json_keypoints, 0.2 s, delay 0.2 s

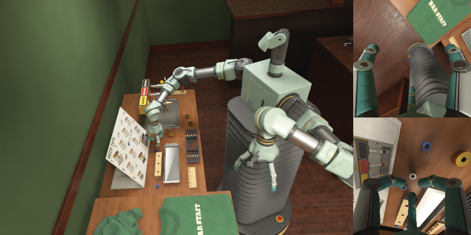R 567 -336 51, 3 1 -100, -85 53 -2, 29, tips 0 -22 133, 19 11 132, -20 11 132. L 334 359 450, 0 0 -100, 84 -54 0, 142, tips 0 82 147, 71 -41 147, -71 -41 147. Base. Camera 758 808 1204, -22 -73 -65, -93 35 -8
{"right": {"points": [563.6, -336.9, 170.8, 587.5, -348.6, 51.2, 546.1, -322.8, 50.4], "thumb": [0.0, -22.2, 132.6], "index": [19.4, 10.8, 132.4], "middle": [-19.6, 11.2, 132.4]}, "left": {"points": [334.7, 359.1, 570.0, 402.5, 315.1, 449.8, 266.2, 402.9, 450.1], "thumb": [0.0, 82.0, 146.6], "index": [71.1, -41.0, 146.5], "middle": [-71.1, -41.0, 146.5]}, "base": [0.0, 0.0, 0.000]}

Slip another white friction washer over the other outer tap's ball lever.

{"right": {"points": [565.0, -334.1, 160.3, 589.9, -345.2, 40.9, 547.5, -320.9, 39.8], "index": [19.7, 10.9, 132.6], "middle": [-19.7, 11.4, 132.3]}, "left": {"points": [334.6, 359.0, 570.0, 402.3, 315.1, 449.8, 266.0, 402.8, 450.3]}, "base": [0.3, 0.0, 0.000]}
